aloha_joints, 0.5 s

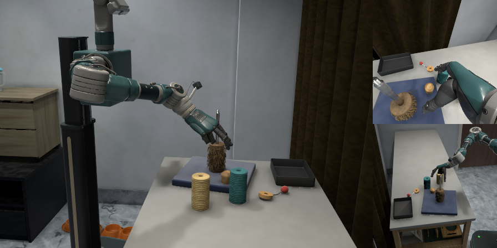R joints 96 60 -109 124 38 -61 122, 547 -136 176, 25 42 -87, 87 -50 1, 96, tips 15 -12 123, 24 105 125, 6 106 126, -10 41 65, -21 39 59. Torso joints 656. Base. Camera 817 -1364 574, -29 92 -26, 95 30 1
[1.676, 1.040, -1.895, 2.173, 0.656, -1.065, 2.137, 1.00, 0.015, -0.012, 0.123, 0.024, 0.105, 0.125, 0.006, 0.106, 0.126, -0.010, 0.041, 0.065, -0.021, 0.039, 0.059, 0.656, 0.000, 0.000, 0.000]

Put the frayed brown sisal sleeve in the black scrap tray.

[1.605, 0.855, -1.885, 2.250, 0.558, -1.235, 2.336, 1.00, 0.015, -0.012, 0.124, 0.024, 0.105, 0.125, 0.006, 0.106, 0.125, -0.010, 0.041, 0.065, -0.021, 0.039, 0.060, 0.658, 0.000, 0.000, 0.000]
